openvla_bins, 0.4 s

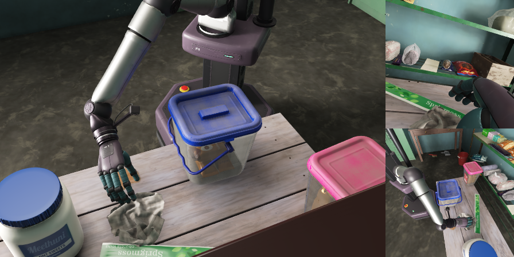R -161 157 1019, 44 83 34, 1 37 -93, 88, tips 15 -5 124, 21 98 125, 4 99 125, -12 99 122, -28 99 105. Camera 935, 1 -72 -69

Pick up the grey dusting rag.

134 148 141 150 174 128 235 128 128 128 128 128 128 128 128 128 128 128 128 128 128 128
